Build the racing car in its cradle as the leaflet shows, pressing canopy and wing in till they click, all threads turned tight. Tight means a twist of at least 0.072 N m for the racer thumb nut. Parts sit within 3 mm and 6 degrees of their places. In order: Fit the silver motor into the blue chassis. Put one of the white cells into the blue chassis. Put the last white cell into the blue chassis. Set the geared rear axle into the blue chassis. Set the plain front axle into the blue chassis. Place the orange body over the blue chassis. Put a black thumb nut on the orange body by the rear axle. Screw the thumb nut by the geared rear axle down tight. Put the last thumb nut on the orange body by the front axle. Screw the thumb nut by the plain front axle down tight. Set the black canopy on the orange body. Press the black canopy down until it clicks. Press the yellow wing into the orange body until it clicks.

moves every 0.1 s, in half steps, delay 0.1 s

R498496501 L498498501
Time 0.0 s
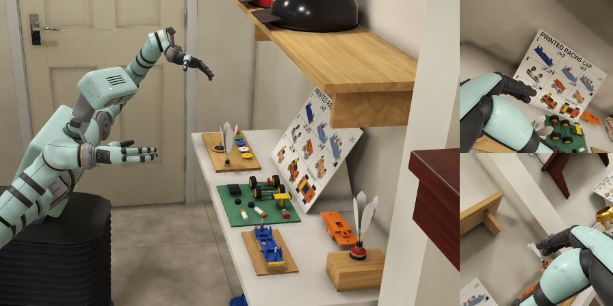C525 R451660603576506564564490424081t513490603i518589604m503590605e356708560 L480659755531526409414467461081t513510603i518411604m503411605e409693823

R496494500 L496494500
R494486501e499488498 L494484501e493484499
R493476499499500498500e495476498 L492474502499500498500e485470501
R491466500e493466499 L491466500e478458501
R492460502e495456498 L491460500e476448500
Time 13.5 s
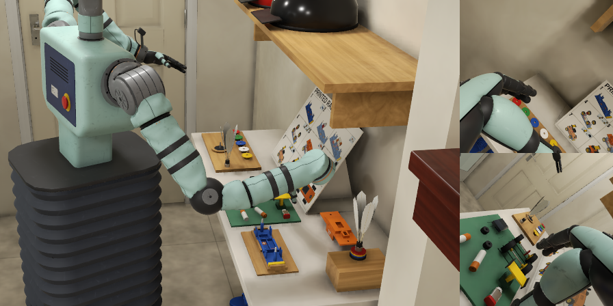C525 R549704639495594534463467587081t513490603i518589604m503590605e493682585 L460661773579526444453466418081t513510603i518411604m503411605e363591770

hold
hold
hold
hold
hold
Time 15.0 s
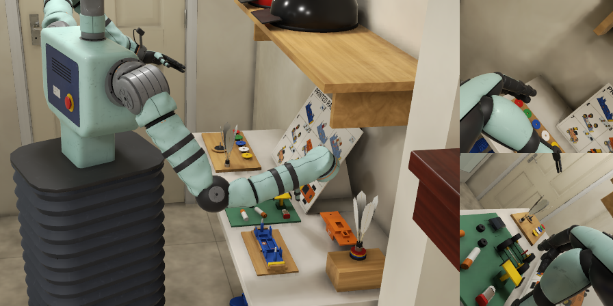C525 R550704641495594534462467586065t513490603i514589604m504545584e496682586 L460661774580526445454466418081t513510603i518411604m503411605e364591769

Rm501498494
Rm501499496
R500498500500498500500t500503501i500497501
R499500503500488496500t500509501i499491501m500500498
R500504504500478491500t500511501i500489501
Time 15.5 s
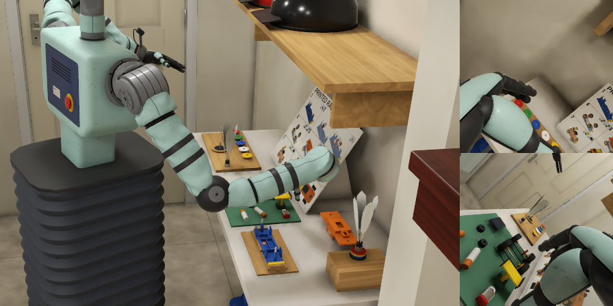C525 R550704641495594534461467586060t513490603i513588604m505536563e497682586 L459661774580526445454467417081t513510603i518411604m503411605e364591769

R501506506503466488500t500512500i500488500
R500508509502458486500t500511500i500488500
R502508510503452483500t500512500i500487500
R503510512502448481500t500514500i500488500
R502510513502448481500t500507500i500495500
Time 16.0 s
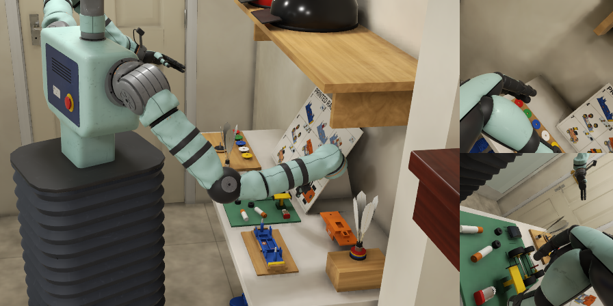C525 R551706643495594534431472567033t513507605i513569605m505537562e504677590 L460661774580526445455467417081t513510603i518411604m503411605e364591769

R502510513502448481500t501518497i502484497m500500498e534470526
R502510513502448481500t499500500i500498500m500501500e535462519
R501510511502448481500t500503500i500496500m500500501e534462520
R501510511502450481500t499496501i498505501m500500501e529466524
R501512511503450483500e525470526
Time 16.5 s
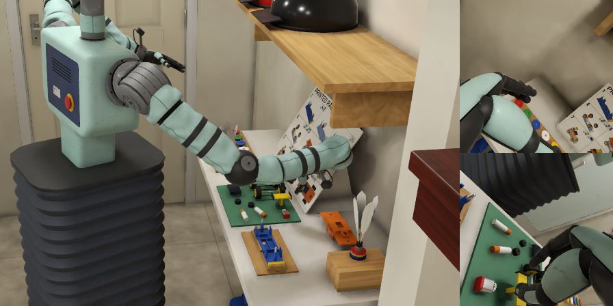C525 R552710647494594534404486524016t513519604i514558605m505537562e514668596 L460661774580526445454466417081t513510603i518411604m503411605e364590769

R502514510503454483500i499503500e520478528
R502518508502460486500t500499500e511488528
R501522506502472490500i500501500e505496524
R499524503501484493500e500504520
R497514499
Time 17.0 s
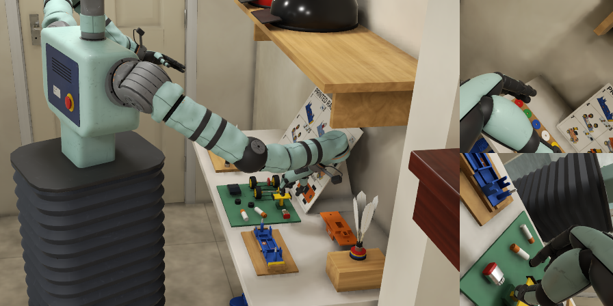C525 R552716650493594534401499484018t512518605i512561605m505537562e518663603 L460661774580526445454467418081t513510603i518411604m503411605e364591769

R497502499
hold
hold
R495514498
R490532498
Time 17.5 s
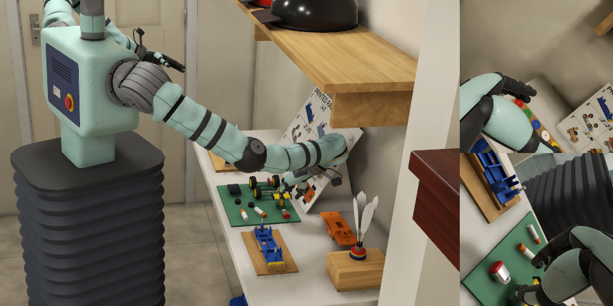C525 R552719650494594533402500482018t512518605i513561605m505537562e518664604 L459661774580526445454467418081t513510603i518411604m503411605e364591769

R490542498500498500500
R492546497
R495534498
R496520497
R497510499
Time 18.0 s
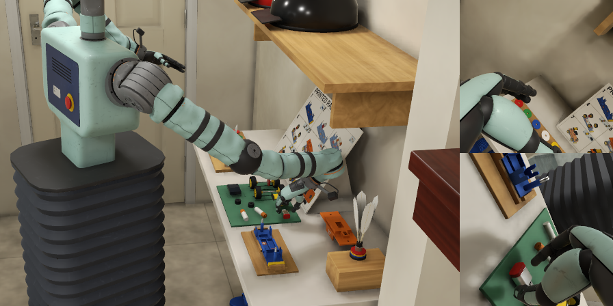C525 R550730650493594534402500481018t512518605i513561605m505537562e515668609 L460661774580526445454466418081t513510603i518411604m503411605e364591769

R499504498
R499500498
hold
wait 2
Rt500505500i500496500
hold
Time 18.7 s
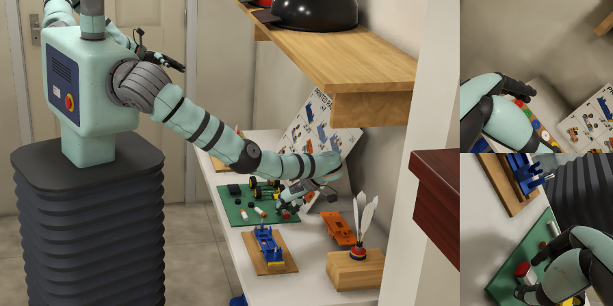C525 R550731650494594533402500481018t512518605i513561605m505537562e515668610 L459661774580526445454466418081t513510603i518411604m503411605e364591769

Rt500505500i500496500
Rt500505500i500495500
Rt500504500
Rt500504500i500495500
Rt500501500i500499500
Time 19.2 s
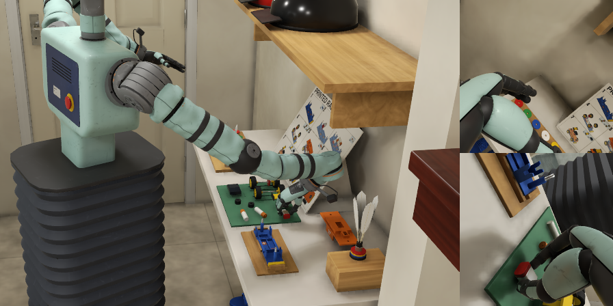C525 R550731650494594533402500481008t513525605i513555606m505537562e515668610 L459661774580526445454467418081t513510603i518411604m503411605e364591769

Rt500506498i501494498m500500499
Rt501511497i502489497m500500497
Rt501513496i502487496
R496488495500504500500m500500497
R492474488498514501500t501514496i502487496m500500497
R487466477495526503500
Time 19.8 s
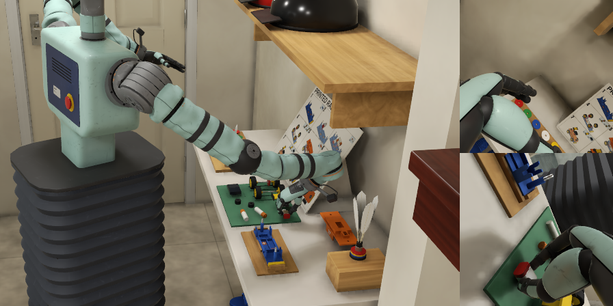C525 R550730649494594533402500482005t512527604i513552605m505537559e515668609 L460661774580526445454466418081t513510603i518411604m503411605e364591769

R480468467493540503500t501502500i500499500m500500497
R474472459493550503500t500502500i500498500
R472474456493554503500t500495502i499506502m500500506
R482484471495536503500t499499502i499502502
Rt500500502m500500505
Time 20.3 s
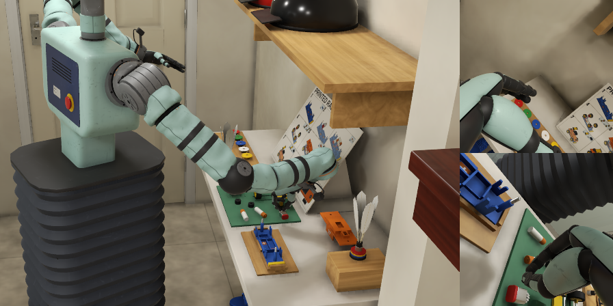C525 R545723641505596527402499520000t513534603i514546604m505537557e508671586 L459661774580526445454467418081t513510603i518411604m503411605e364591769

Rt500503501i500498501
R500498500500500500500t500501500
R501498502500496500500t500491500i499507500
R499498503500490500500t500485500i499513500
R500500504502488499500t500485500i499513500
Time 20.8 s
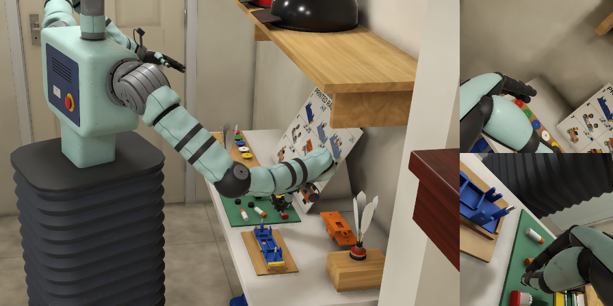C525 R545723640505597526403499525000t513533605i513548606m505537562e508671585 L460661774580526445454466418081t513510603i518411604m503411605e364591769

R503500505502488499500i500509500
R503500507502486499500
R503500507500486500500
R503500505501486502500
R503500505502486499500
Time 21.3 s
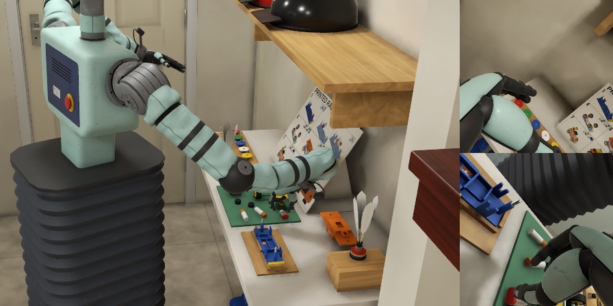C525 R546723642502596527401498512018t513518605i513561606m505537562e510670590 L460661774580526445454467417081t513510603i518411604m503411605e364591769

R501500506502488499500
R501500506502488499500
R503500505502486499500
R503500507502486499500
R502500508502486499500
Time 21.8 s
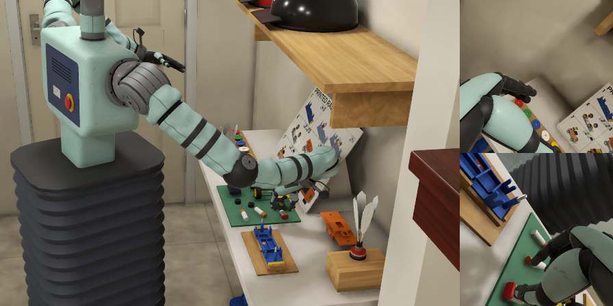C525 R547724644498596529400498499018t513518605i513561606m505537562e512669595 L459661774580526445454467417081t513510603i518411604m503411605e364591769

R501500506502486499500
R503500505502488499500
R503500505503488501500
R503500505503486501500
R503500505502486499500
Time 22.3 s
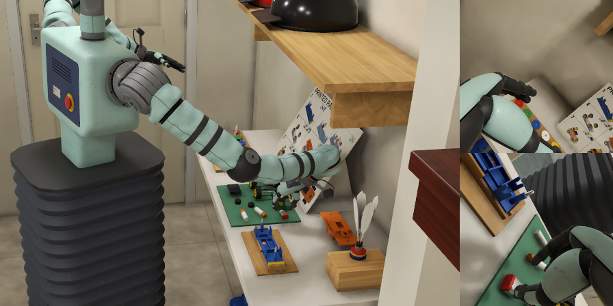C525 R548725646494595530401498486018t513518605i513561606m505537562e514668600 L459661774580526445454467417081t513510603i518411604m503411605e364591769

R503500507504488498500
R502500508504488498500
R503504505502486499500
R503512505502486499500
R502518504502492499500
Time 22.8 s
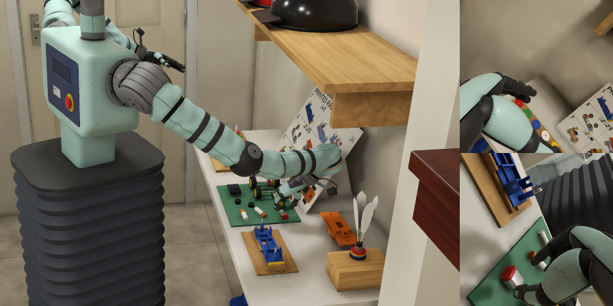C525 R549726648490594532404499474018t513518605i513561606m505537562e516667606 L459661774580526445454467417081t513510603i518411604m503411605e364591769

R499522503502496499500
R497518499
R498508496
R499502498
hold
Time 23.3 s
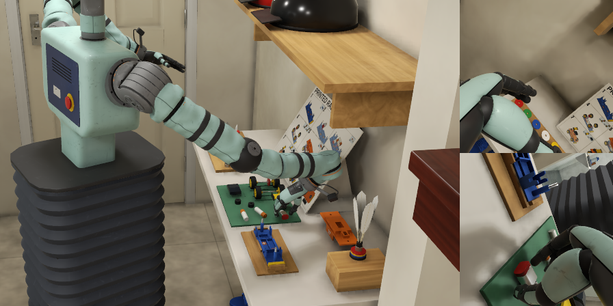C525 R549731649489594533405499469018t513518605i513561606m505537562e515668611 L460661774580526445454466418081t513510603i518411604m503411605e364591769

hold
Rt500503500i500498500
Rt500507500i500494500
hold
Rt500506500i500494500
Rt500505500i500494500
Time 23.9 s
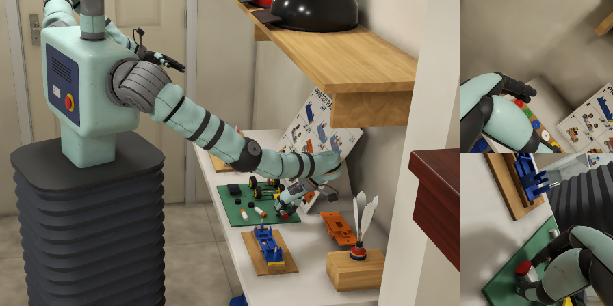C525 R549732649489594533405499470011t513523605i513557606m505537562e515668612 L459661774580526445454466418081t513510603i518411604m503411605e364591769

Rt500503500i500494500
Rt501505498i501494498
Rt501511496i502489496m500500498
Rt502518494i503484494m500500497
R497486493499506498500
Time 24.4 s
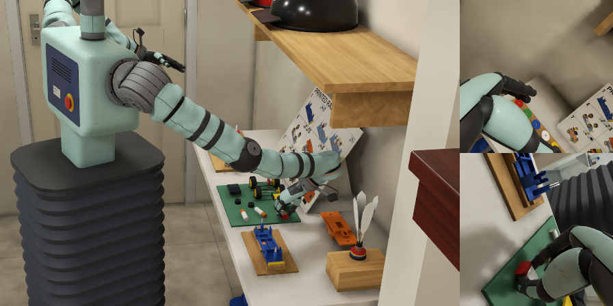C525 R549732649489594533405499470007t513525605i513553605m505537562e515668612 L459661774580526445454467418081t513510603i518411604m503411605e364591769

R492472488497514499500m500500497
R487468477494526501500
R483470468491540504500m500500497
R478474464491550504500
R478476462492554502500
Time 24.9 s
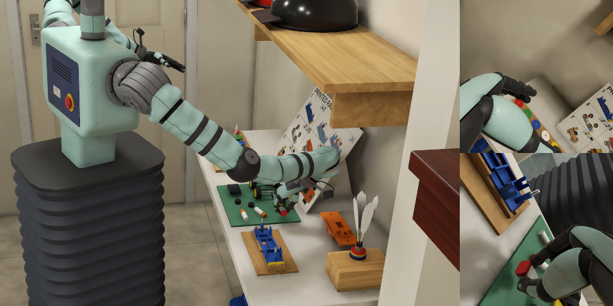C525 R547726645495595529401499489006t513526604i514553605m506537557e513669598 L459661774580526445454467418081t513510603i518411604m503411605e364591769

R477478460494556501500m500500498e460514419
R478478457494556501500e454514422
R479478459496556500500
R477480460499556498500m500501498
R477480460501558497500
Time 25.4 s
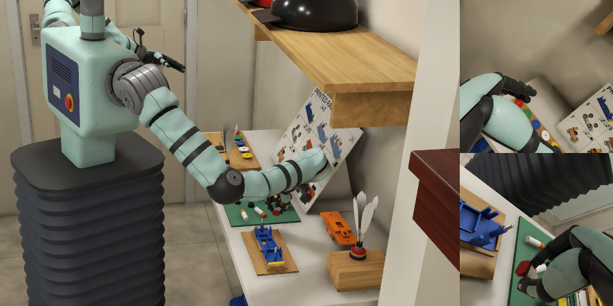C525 R541720634509597521409500540006t513526604i514553605m506537555e502672576 L459661774580526445454467418081t513510603i518411604m503411605e364591769

R477480460501558497500
R477480460502556495500e427508444
R478480462504554494500e420512452
R478482462506554493500e415514460
R478486462507556492500e408516468
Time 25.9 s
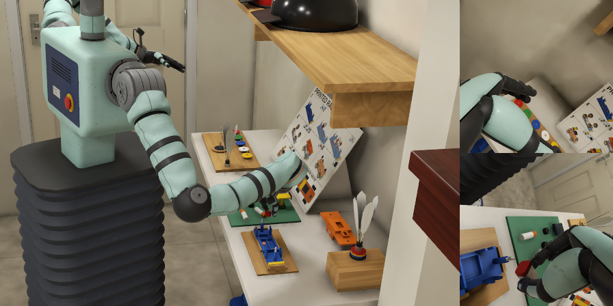C525 R536715623523596513443503582007t513526604i514553605m506538553e483674558 L459661774580526445454467418081t513510603i518411604m503411605e364591769

R479504466507550492500e407522486
R482526471507540492500e414530505
R489536481505526496500e439528516
R497536493501510497500
R499524498
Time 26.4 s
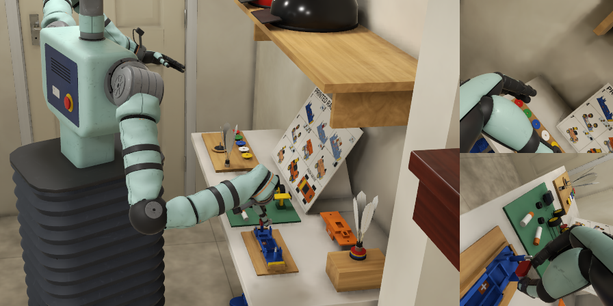C525 R531718615534594507481499598007t513526604i514553605m506538553e460680556 L459661774580526445454467417081t513510603i518411604m503411605e364590769

R500512500
hold
hold
R500508500502502499500
R503520501504502498500
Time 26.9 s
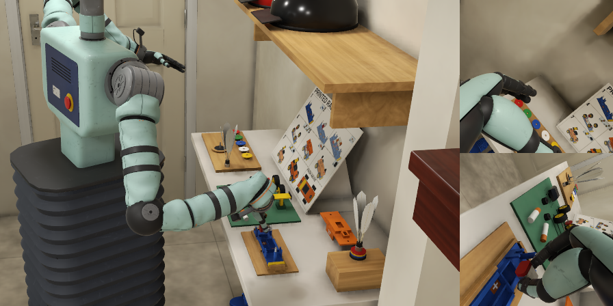C525 R532722615534594507481500598007t513526604i514553605m506538553e459682558 L459661774580526445454467418081t513510603i518411604m503411605e364590769

R501522502504502498500
R500518500
R497510499
R496502500
R496500500t503517494
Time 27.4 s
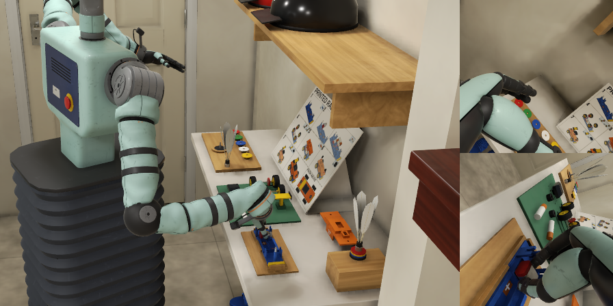C525 R532728615535593508483498598007t513526604i514553605m506538553e457684560 L459661774580526445454467418081t513510603i518411604m503411605e364590769

R497500499
hold
hold
hold
Rt502508498i501492498
R500500500t500499500i500499500
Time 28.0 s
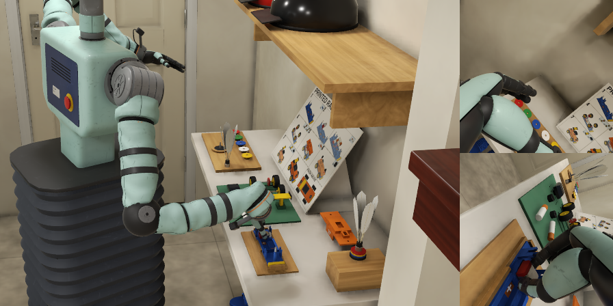C525 R531728615535593508483498599006t513526604i514553606m506538553e457684560 L459661774580526445454467417081t513510603i518411604m503411605e364590769

Ri500501500
Rt500498500i500501500
R502498499t500498500i500502500
R502492499t500497500i500503500
R500476500t500497500
R500460500503502501500m500499502
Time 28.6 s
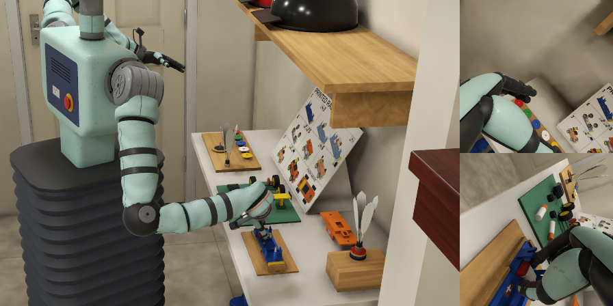C525 R531728615535593508483498599011t512523604i514556606m506538553e457684560 L459661774580526445454467417081t513510603i518411604m503411605e364590769

R501448506508510507500m500500505e508492489
R501446517513520514500i499500499m500500505
R505462529518530520500m500500505
R507482534521538526500i499500500m500499504
R506494537521542530500
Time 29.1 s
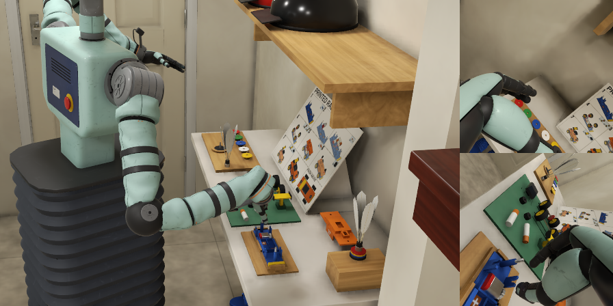C525 R532716619528595512498488599013t512521604i513558605m506537558e459683558 L459661774580526445454467417081t513510603i518411604m503411605e364591769

R506496537519544531500m500500502e497522530
R506496537516544530500
R505498538515544531500m500500501
R505498538513544532500
R505496539511544532500e503522539
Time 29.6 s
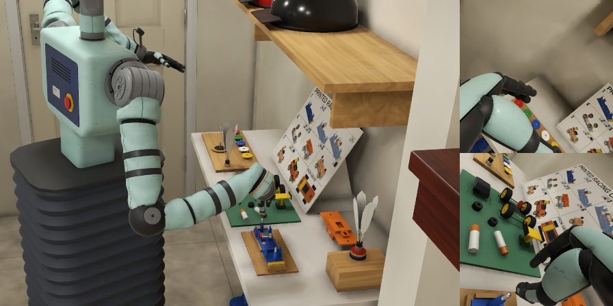C525 R533716630506598521543478587013t512521604i513558606m506537562e459688566 L459661774580526445454467417081t513510603i518411604m503411605e364590769

R506498537510544535500e506522541
R506502537507542534500e510520540
R505510533505538533500e510518540
R505516529503534530500
R502524519502522519500
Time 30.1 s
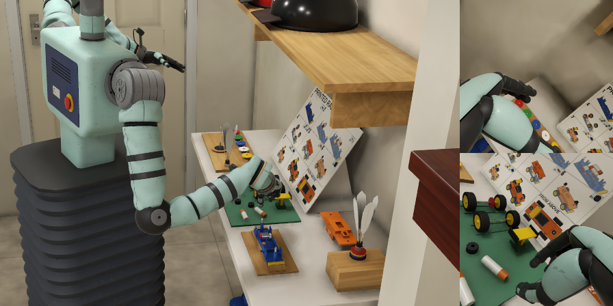C525 R534717640485594531579493561013t512521604i513558606m506536562e462693576 L459661774580526445454467417081t513510603i518411604m503411605e364591769

R500530509500512509500
R498518501
R497504499
hold
R499498498
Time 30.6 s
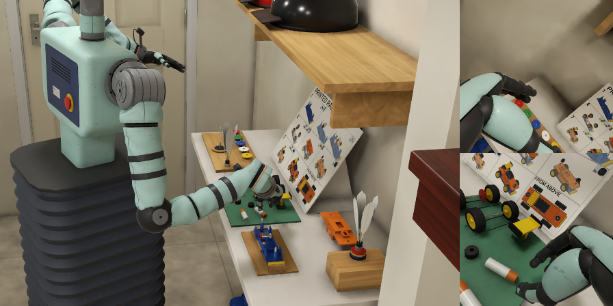C525 R534723644479592533586500551013t512521604i513558606m506536562e461695581 L459661774580526445454467418081t513510603i518411604m503411605e364591769

R498498501t500498500i500501500
R496504515
R491512528
R488524535
R488532535
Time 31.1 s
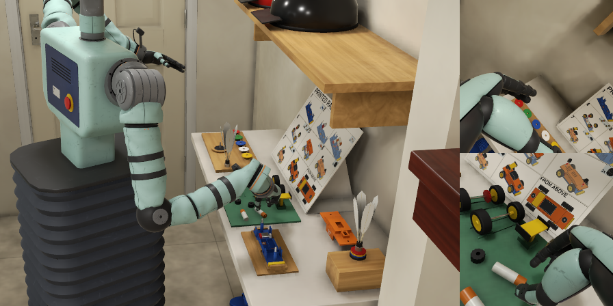C525 R533725648480592533586500552015t512520604i513559606m506536562e461696583 L459661774580526445454467417081t513510603i518411604m503411605e364591769

R492528521502500499500
R498520505
R500512500
R499506498
R499502498
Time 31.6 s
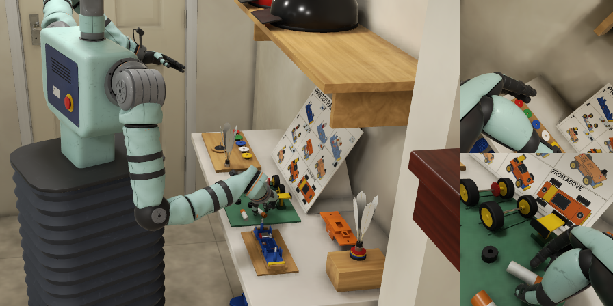C525 R532732652480592534586500552016t512519604i513559606m506536562e459697587 L459661774580526445454467418081t513510603i518411604m503411605e364591769

hold
hold
Rt500505500i500494500
hold
Ri500493500
Rt500504500i500493500
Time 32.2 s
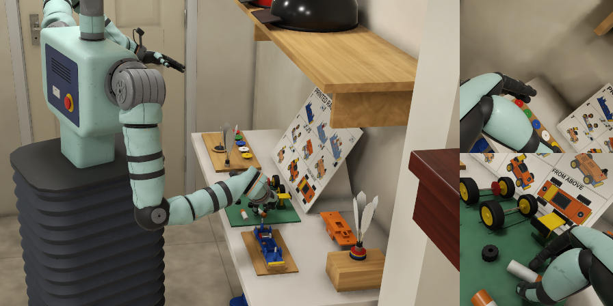C525 R532732652480592534586500552010t512523604i513554606m506536562e459697587 L459661774580526445454466418081t513510603i518411604m503411605e364591769

Rt500504500i501493500
Rt500504500i501493499
Rt500501500
Rt500504499i501494498
Rt501507498i502492497m500500497
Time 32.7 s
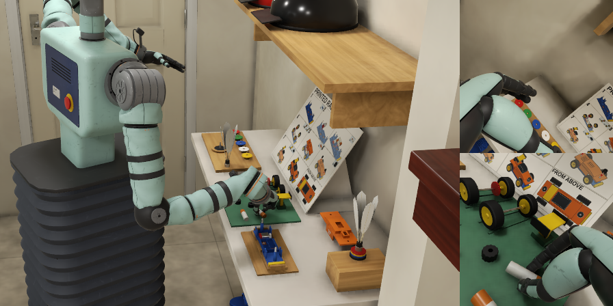C525 R532732652480592534586500552004t513525605i513549606m506536562e459697587 L459661774580526445454466418081t513510603i518411604m503411605e364591769

Rt501506498i501493498
R499486498t500504499i500496499e498500505
R499468498m500500498
R499452485500502500500m500500498
R504446461500508500500
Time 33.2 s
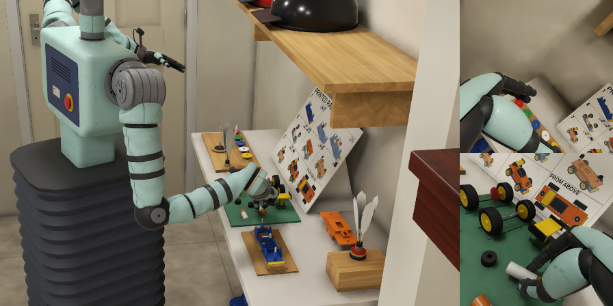C525 R532728652480592534586500551004t512525604i513548606m506536558e459697588 L459661774580526445454466418081t513510603i518411604m503411605e364590769

R507450435500514500500
R507460412500518500500
R509470401500520500500t501505499i501495498e473486453
R509474396500522500500t501507498i501493498m500500499e471484456
R509478396500522500500t501508498i501493498e472482456
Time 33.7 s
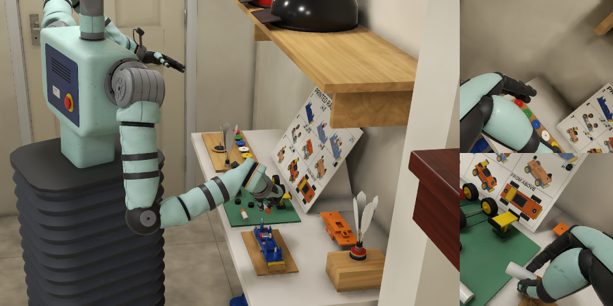C525 R534717631486592536593500537004t512525604i513548606m506536557e455694577 L459661774580526445454467418081t513510603i518411604m503411605e364591769

R509482398500522500500i501492498m500501498e474480459
R509498407500520500500e475484470
R506520424500516500500m500501498e475490485
R504532452500510500500e480498500
R502534477
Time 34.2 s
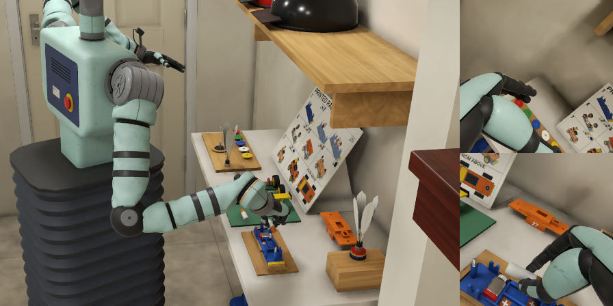C525 R537718607492592539598500520004t513526604i513548606m506538555e448690568 L459661774580526445454467417081t513510603i518411604m503411605e364591769

R501526493
R500514500t501506499i501493498
R498504501500502500500i501494498
Rt501505499i501495499m500499501
Rm500499502
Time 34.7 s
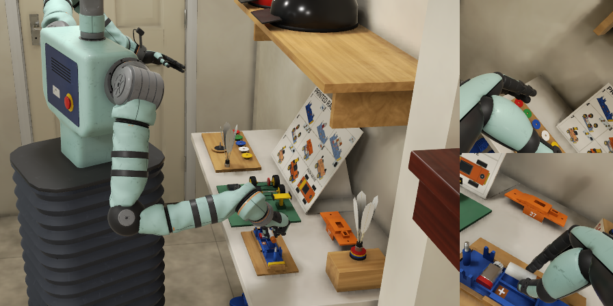C525 R537723605493592539598500519005t513525605i513547606m506538554e446690569 L459661774580526445454467418081t513510603i518411604m503411605e364590769

Ri501495498
hold
R502500499500502500500
R503508501500506500500
R503512501500506500500
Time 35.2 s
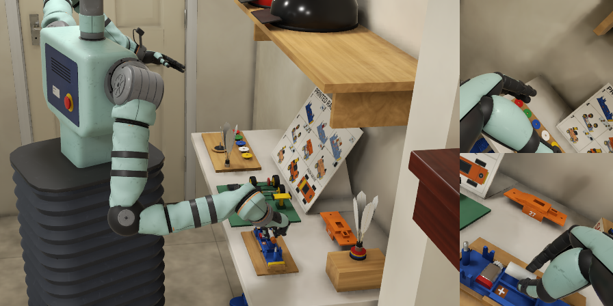C525 R537724605493592539598500518004t513525605i514548606m506537556e446690570 L459661774580526445454467417081t513510603i518411604m503411605e364590769

R503512501500504500500
R500512500
R499510498499502498500
R499506498
hold
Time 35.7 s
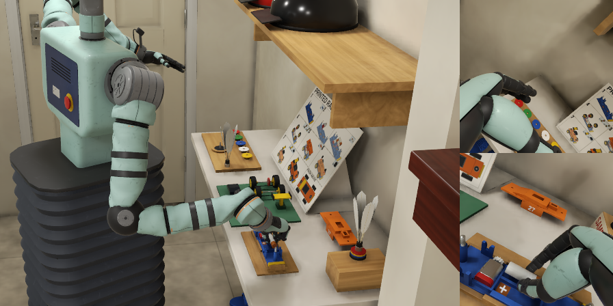C525 R538727605495592539599499514004t513525605i514548606m506537556e445692572 L459661774580526445454467417081t513510603i518411604m503411605e364590769

hold
hold
Rt501503499i500498499
R499498498501502502500t499500500i500499500
R497498499t500499500i500501500
R495498498t500498500i500501500
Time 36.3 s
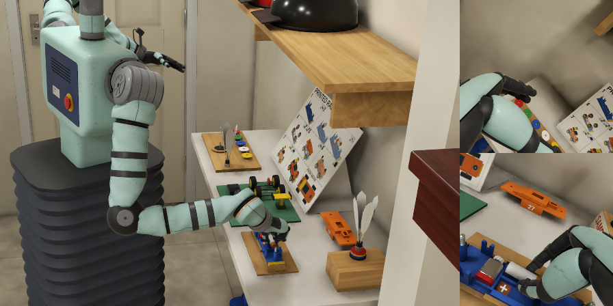C525 R538728605495592539599500514005t512525605i513549606m506537556e445692572 L459661774580526445454467417081t513510603i518411604m503411605e364590769

R496496497t500498500i500502500
R500490500t500497500i499504500
R503476501500498500500i499506500m500500502
R502462504t500501500m500501503
R492452519500498500500
